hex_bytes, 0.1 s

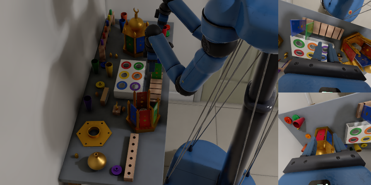R 111 1191 1599, -18 97 17, -15 14 -98, 54. L 63 1229 1314, 0 100 0, -3 0 -100, 21. Base. Camera 1404, 0 73 68, 100 0 0

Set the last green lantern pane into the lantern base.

8008008008008008006C584F72B8098077FD841C78800800800
